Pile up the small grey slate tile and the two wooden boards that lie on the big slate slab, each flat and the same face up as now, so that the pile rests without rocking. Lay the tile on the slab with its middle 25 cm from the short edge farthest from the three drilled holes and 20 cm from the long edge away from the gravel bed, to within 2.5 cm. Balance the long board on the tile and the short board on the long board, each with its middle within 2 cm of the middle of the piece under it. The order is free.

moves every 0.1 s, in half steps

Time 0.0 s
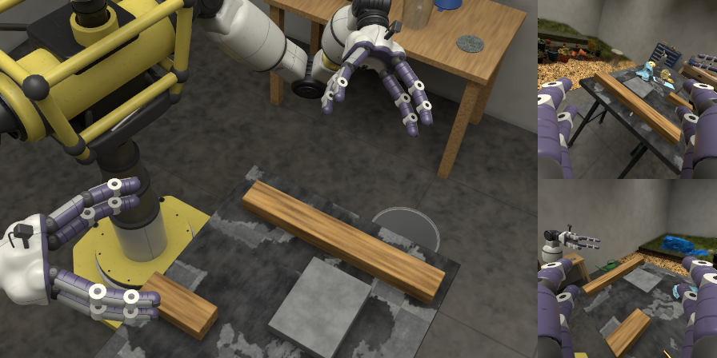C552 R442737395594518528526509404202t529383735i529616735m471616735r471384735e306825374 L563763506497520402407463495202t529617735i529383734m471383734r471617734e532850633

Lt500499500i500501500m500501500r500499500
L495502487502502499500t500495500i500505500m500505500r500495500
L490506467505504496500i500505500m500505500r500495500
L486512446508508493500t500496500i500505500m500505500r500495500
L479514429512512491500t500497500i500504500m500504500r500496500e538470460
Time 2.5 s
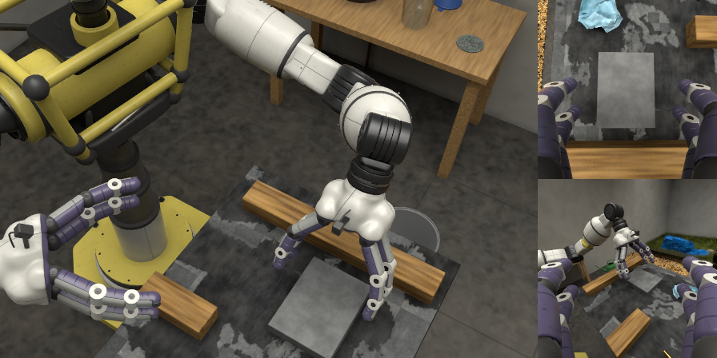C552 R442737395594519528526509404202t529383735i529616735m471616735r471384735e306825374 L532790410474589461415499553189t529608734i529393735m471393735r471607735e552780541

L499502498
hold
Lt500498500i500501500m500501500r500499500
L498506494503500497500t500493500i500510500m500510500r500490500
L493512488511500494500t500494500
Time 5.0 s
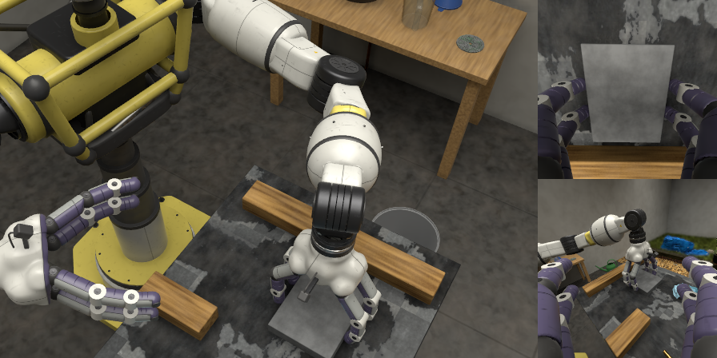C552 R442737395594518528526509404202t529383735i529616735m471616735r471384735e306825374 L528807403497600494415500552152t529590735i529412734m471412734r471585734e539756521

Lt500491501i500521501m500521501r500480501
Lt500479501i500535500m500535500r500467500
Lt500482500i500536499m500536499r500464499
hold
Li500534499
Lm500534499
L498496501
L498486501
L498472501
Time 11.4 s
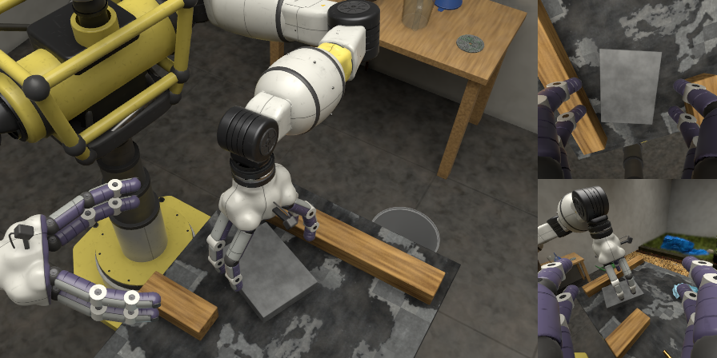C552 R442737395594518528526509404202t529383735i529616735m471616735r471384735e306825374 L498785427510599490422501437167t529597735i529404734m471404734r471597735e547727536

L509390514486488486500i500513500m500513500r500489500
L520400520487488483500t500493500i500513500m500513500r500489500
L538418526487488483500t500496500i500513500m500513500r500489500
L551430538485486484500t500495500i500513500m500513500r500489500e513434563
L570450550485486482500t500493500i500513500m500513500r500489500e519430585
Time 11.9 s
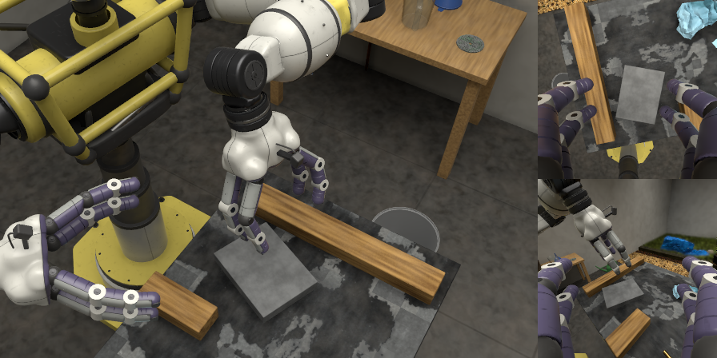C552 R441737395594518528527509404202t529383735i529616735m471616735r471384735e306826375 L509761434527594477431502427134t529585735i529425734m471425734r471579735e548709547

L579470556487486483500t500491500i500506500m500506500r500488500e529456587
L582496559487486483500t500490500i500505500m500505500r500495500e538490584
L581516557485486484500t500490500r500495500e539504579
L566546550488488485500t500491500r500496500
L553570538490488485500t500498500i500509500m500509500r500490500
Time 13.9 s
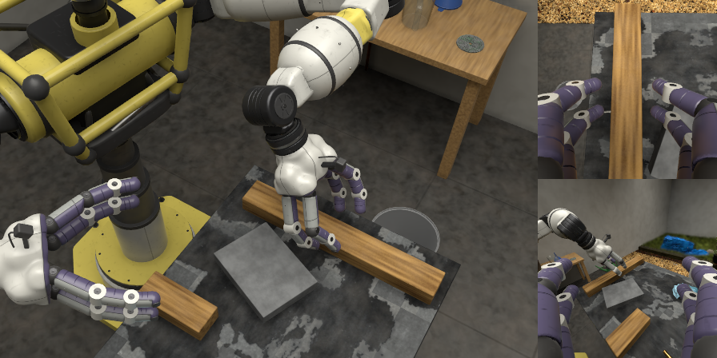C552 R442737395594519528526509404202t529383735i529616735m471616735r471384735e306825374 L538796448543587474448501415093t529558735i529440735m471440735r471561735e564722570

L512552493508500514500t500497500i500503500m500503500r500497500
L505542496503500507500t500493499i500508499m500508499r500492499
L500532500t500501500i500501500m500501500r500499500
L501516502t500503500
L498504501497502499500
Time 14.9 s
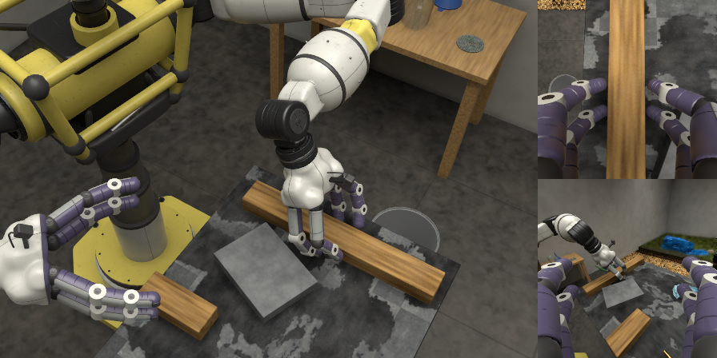C552 R442737395594518528526509404202t529383735i529616735m471616735r471384735e306825374 L539805447539589476447500415072t529549735i529451735m471451735r471549735e566727570

Lt500488500i500512500m500512500r500488500
Lt500488500i500500499m500500499r500488500
Lt500496499i500506499m500506499r500495499
Lt500489496i500520495m500520495r500484495
Lt500483494i500534491m500534491r500474492
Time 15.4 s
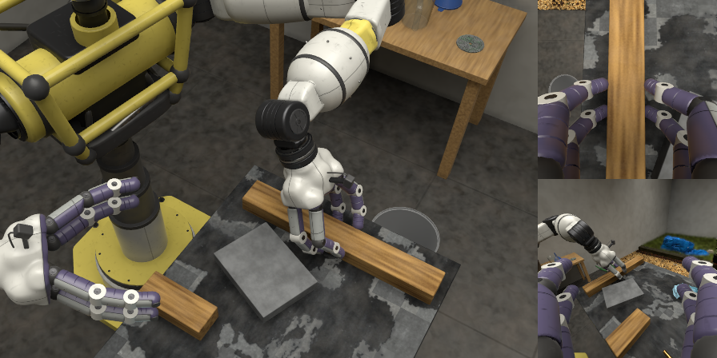C552 R442737395594518528526509404202t529383735i529616735m471616735r471384735e306825374 L539805448539589476447500415064t529543735i529453735m471453735r471543735e566727570

L500498500t500479493i500536489m500535489r500470490
L499486498i500534490m500533490
L497468499
L492444497i500533490
L480428493
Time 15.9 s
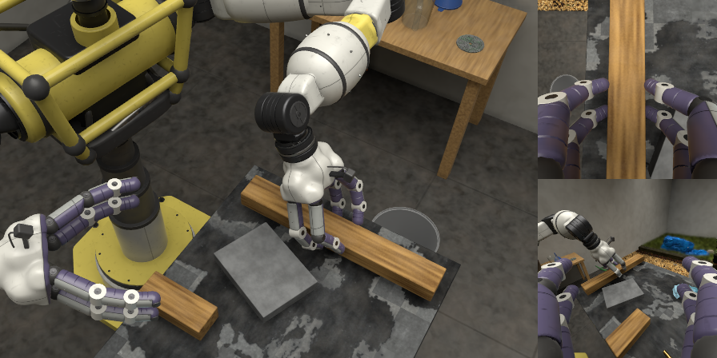C552 R442737395594518528526509404202t529383735i529616735m471616735r471384735e306825374 L538798447538589476447500415063t529543734i529454735m471454735r471543735e565725570

L454432479
L425448466
L408466456e455468421
L403480453e450470418
L401492454e447480415
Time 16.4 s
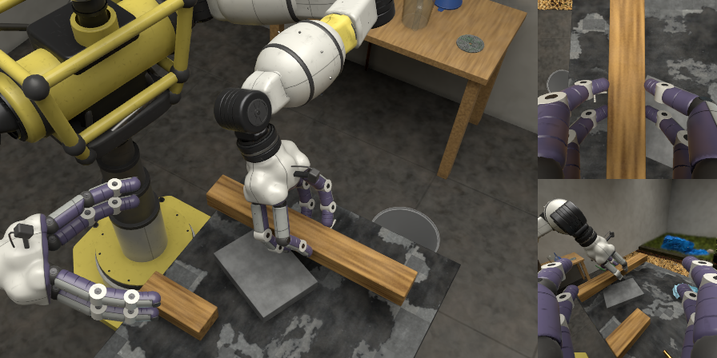C552 R442737395594519528526509404202t529383735i529616735m471616735r471384735e306825374 L517788437539589477448500415063t529543734i529454735m471454735r471543734e556716554

L401498454e449488421
L408506456e452496429
L422514463e458502439
L448526477e474510461
L472532487e490514480
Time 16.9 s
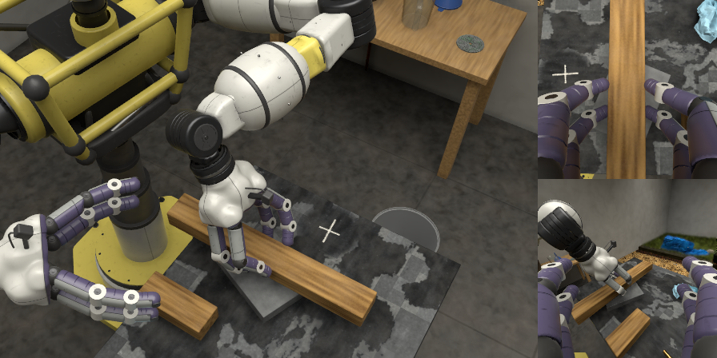C552 R442737395594519528527509404202t529383735i529616735m471616735r471384735e306825374 L497793427540589477448501415063t529543734i529454735m471454735r471543734e543716535

L490528495e502516495
L497518499e507514502
L499506503e506506504
Le504500505
hold
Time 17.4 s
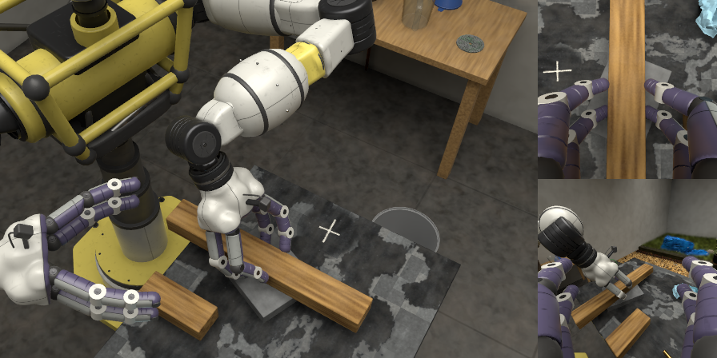C552 R442737395594518528526509404202t529383735i529616735m471616735r471384735e306825374 L496797427539589476447500415063t529543734i529454735m471454735r471543734e543719534

hold
R503516501497494503500 L500500500t500484495i500525493m500525493r500477493
R504532500492490507500 Lt500495498i500509498m500509498r500492498
R506544498489484511500 Lt500501500i500499500m500499500r500501500
R506548500487480516500 Lt500503500i500497500m500497500r500503500
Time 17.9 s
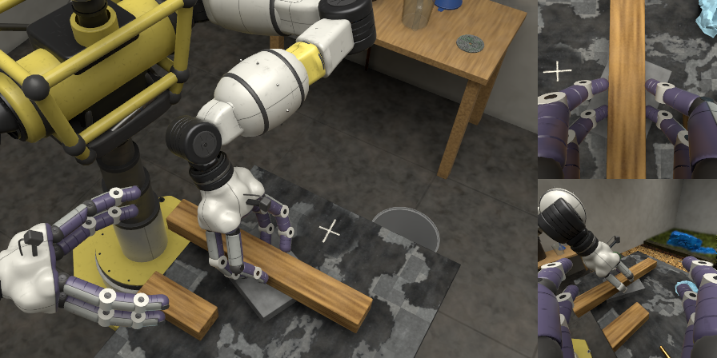C552 R442745396590526535535505406202t529383735i529616735m471616735r471384735e306825374 L496797427539589476447500415067t529545734i529452735m471452735r471545735e543719534

R508552499484476519500 Lt500504500i500495500m500495500r500504500
R508550499484476519500 Lt500517500i500484500m500484500r500518500
R507548497482476520500 Lt500517500i500485500m500485500
R507546497482476520500 L500498500t500511500i500491500m500490500r500512500
R508542499483476522500 L500480500m500498500
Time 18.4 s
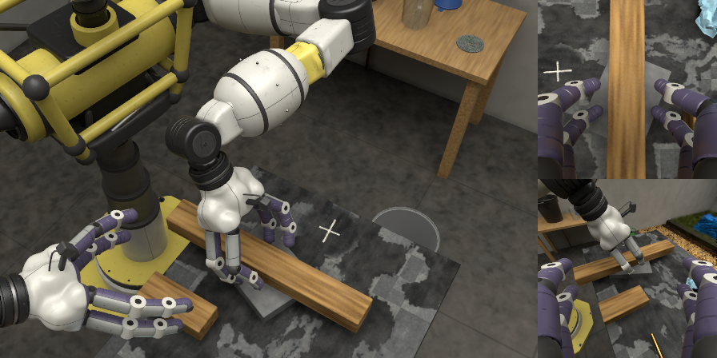C552 R444759396574546549556498417202t529383735i529616735m471616735r471384735e312817368 L496796427539589476447500415100t529563734i529437735m471437735r471562735e543718534

R508544499483476522500 L503456501r500501500
R509542501482478520500 L505432507
R509544501482478520500 L512418515
R509546501482476520500e536454476 L530420534497504497500
R509546501482476520500e520442473 L546438553496506495500
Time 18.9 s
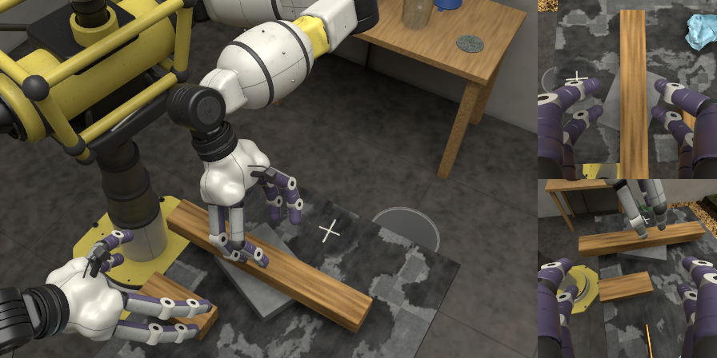C552 R445772396552565556575497434202t529383735i529617735m471616735r471384735e322807362 L501778432540588474446500416100t529563734i529437735m471437735r471563735e544710540

R510550503481478518500e507432474 L560454569495508491500
R508550503483480517500e502432476 L565470576494508489500
R504548500484484515500e499444481 L567482580494508489500
R504540499489488511500e497458486 L568488579495508491500
R502522499493494505500e495476493 L568488579496508491500
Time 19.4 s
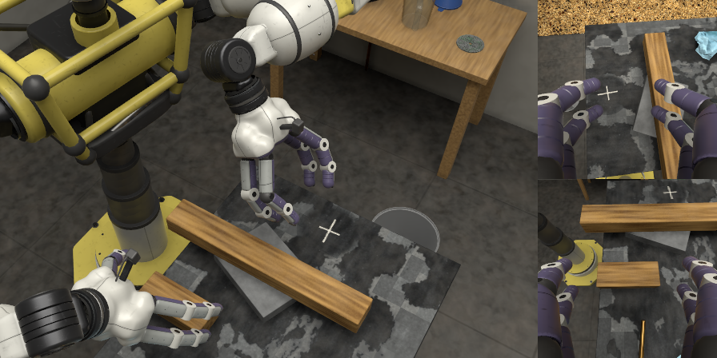C552 R446785397533577555586500448202t529383735i529617735m471616735r471384735e324792356 L519770452544582463438498422100t529563734i529437735m471437735r471563735e559708568

L569490581496508491500
L563490577496506491500
L561492571497506493500e524512604
L549492556498504494500
L535494540
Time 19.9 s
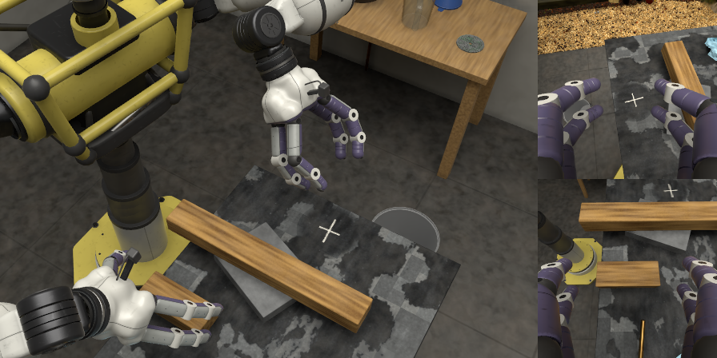C552 R446785397533578554585499448202t529383735i529617735m471616735r471384735e323791356 L534767470547576455432499426100t529563734i529437735m471437735r471563735e568712598

L519496521
L507500506504498499500
hold
hold
R506516511495500504500t500505500i500495500m500495500r500505500
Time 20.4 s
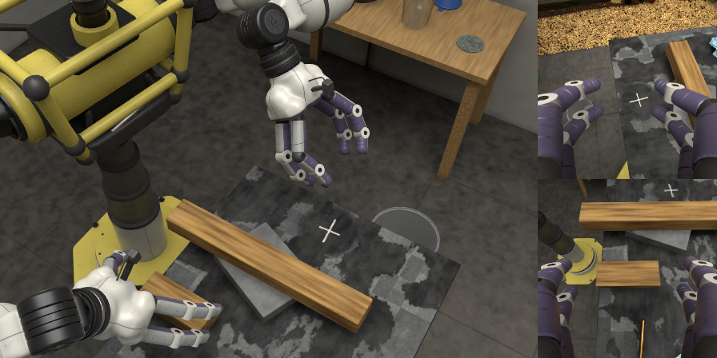C552 R446786397533578553585500448202t529384735i529616735m471616735r471384735e324791356 L536767472548577457433500426100t529563734i529437735m471437735r471563735e568713601

R512532519489500506500
R516544526485500510500t500504500i500496500m500496500r500504500e520486497
R516546526481500512500t500503500i500496500m500496500r500504500e518464491
R512550521480500510500t500503500i500496500m500496500r500504500e514472492
R507552512484500508500t500503500e512492498
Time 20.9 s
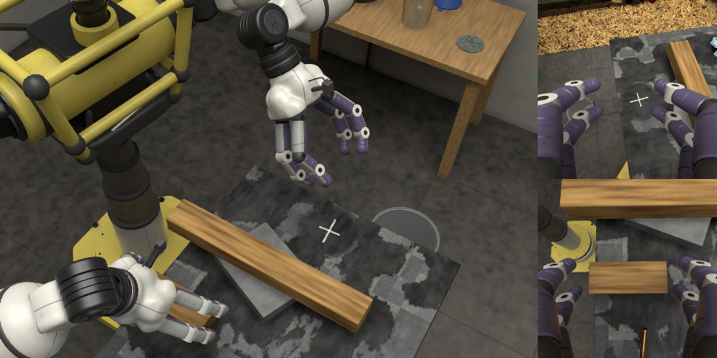C552 R449799402524588541585500448191t529391735i529608735m471608735r471393735e329787355 L536767472548577457433500426100t529563734i529437735m471437735r471563735e568712600

R501546504t500501501i500497501m500497501r500503501
R500530500t500506501i500490502m500490502r500510502
R497516499t500501500i500498500m500498500r500502500 L500500500
R500506500t500504501i500493501m500493501r500507501
Rt500497499i500506498m500506498r500494498
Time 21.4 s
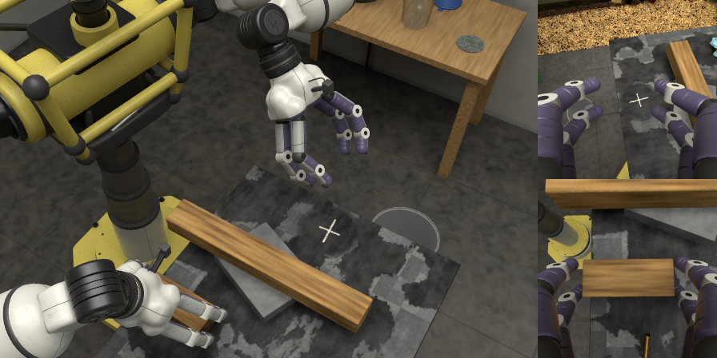C552 R449805402524589539585500448179t529396736i529601736m471601736r471400736e328788355 L536767472548577457433500426100t529563734i529437735m471437735r471563735e568713601

hold
Rt500504499i500498499m500498499r500502499
Rt500514500i500489500m500489500r500511500
Rt500514500i500489500m500489500r500511500
Rt500509500i500489500m500489500r500511500
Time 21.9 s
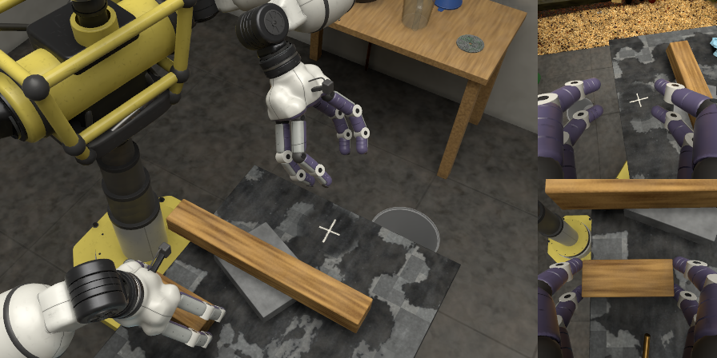C552 R449805402524589539585500448166t529405735i529596734m471596734r471405735e328788355 L536767472548577457433500426100t529563734i529437735m471437735r471563735e568713601

Rt500497501i500495501m500495501r500504501
R500498500t500506502i500482503m500482503r500517503
Rt500517503i500469503m500469503r500531503
Rt500522502i500467502m500467502r500537502
R500496500
R500484500
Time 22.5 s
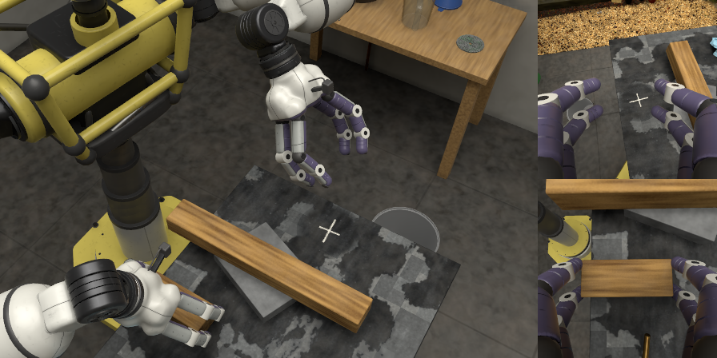C552 R449804403524589539585500448164t529404736i529593735m471593735r471404735e328788355 L536767472548577457433500426100t529563734i529437735m471437735r471563735e568713601

R500468500
R503448501
R505432502e522454490
R516422509e529434487
R526422513e543440490
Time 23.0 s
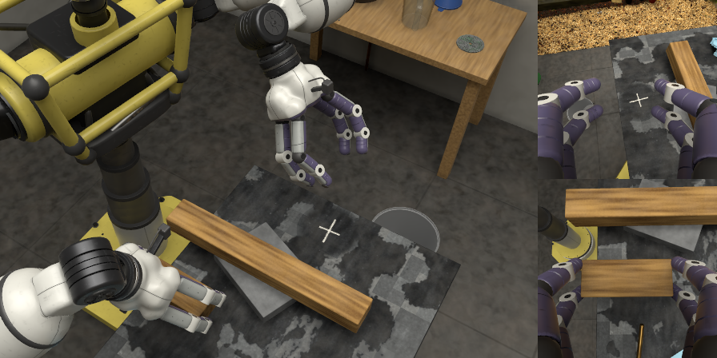C552 R452788404524589539585500448164t529404736i529593735m471593735r471404735e333779353 L536767472548577457433500426100t529563734i529437735m471437735r471563735e568712600

R547432523
R571448535e589462503
R590464545e588450505
R598476550e587454510
R598488549
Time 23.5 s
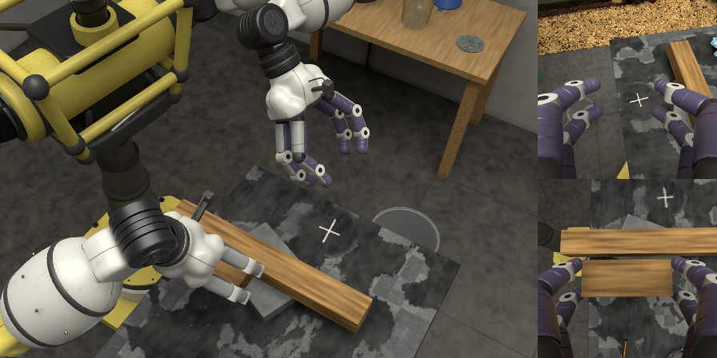C552 R473777414522589539586502449164t529404736i529593735m471593735r471404735e356766354 L536767472548577457433501426100t529563734i529437735m471437735r471563735e568712600

R598498549
R594506546
R585514543
R563524532
R539534519
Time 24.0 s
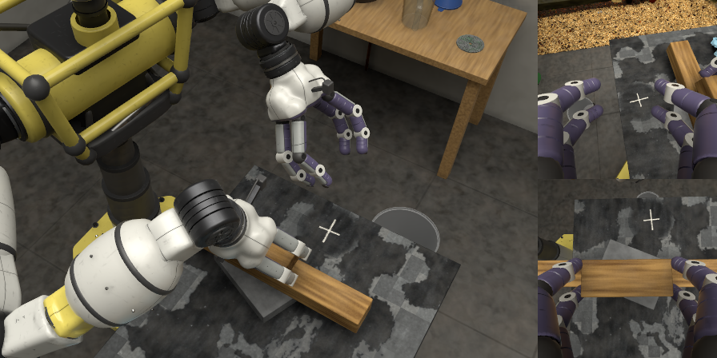C552 R495781425521589539586502449164t529404736i529593735m471593735r471404735e379764361 L536767472548577457433500426100t529563734i529437735m471437735r471563735e568712600

R518534508
R505526502
R499514498
hold
hold
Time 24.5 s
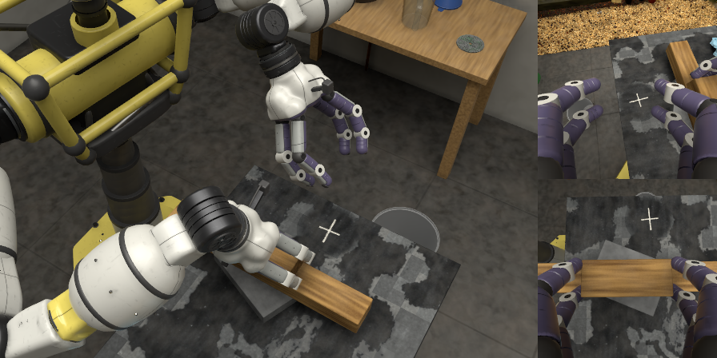C552 R496786426524589539585500448164t529404736i529593735m471593735r471404735e378768361 L536767472548577457433500426100t529563734i529437735m471437735r471563735e568713601

Rt500518502i500469502m500469502r500535502
R500500500t500509501i500485502m500485502r500517502
Rt500499500i500501500m500501500r500499500
Rt500498500i500502500m500502500r500498500
Rt500496500i500504500m500504500r500496500
Rt500495500i500512500m500512500r500489500
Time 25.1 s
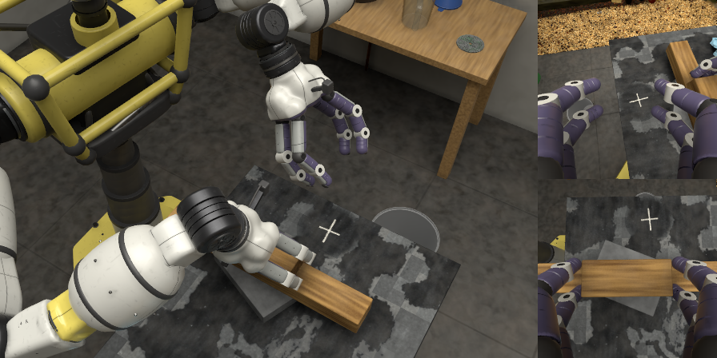C552 R496786426524589539585500448172t529400736i529598735m471598735r471400735e378768361 L536767472548577457433500426100t529563734i529437735m471437735r471563735e568713601

Rt500485500i500521499m500521499r500483500
Rt500488500i500516499m500516499r500486500
hold
Rt500495499
hold
